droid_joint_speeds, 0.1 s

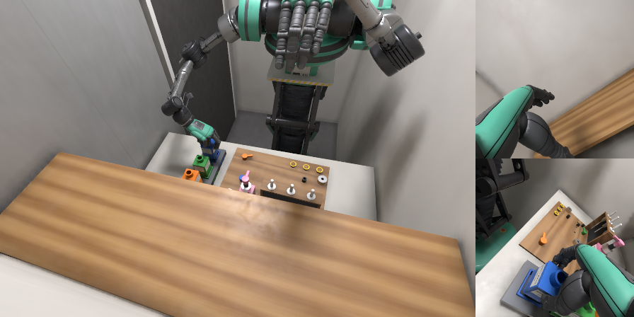R joints 13 58 -16 95 95 -82 -80, 391 -317 114, 1 -1 -100, 1 100 0, 48, tips 15 15 124, 24 78 125, 6 78 125, -10 42 56, -22 42 51. L joints 96 8 -48 83 25 -96 46, 582 2 624, 50 0 -87, -87 0 -50, 96, tips 15 12 123, 21 -106 124, 4 -106 125, -13 -107 122, -28 -104 102. Torso joints 354. Base. Camera 980 46 855, -57 -23 -78, -28 96 -8

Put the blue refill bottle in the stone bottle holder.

[0.00, -0.04, -0.03, -0.06, -0.03, 0.02, -0.05, 0.66, 0.000, 0.000, 0.000, 0.000, 0.000, 0.000, 0.000, 0.000, 0.000, 0.000, 0.000, 0.000, 0.000, 0.000, 0.000, 0.00, 0.00, 0.00, 0.00, 0.00, 0.00, 0.00, 0.00, 0.000, 0.000, 0.000, 0.000, 0.000, 0.000, 0.000, 0.000, 0.000, 0.000, 0.000, 0.000, 0.000, 0.000, 0.000, 0.000, 0.000, 0.000, 0.00]
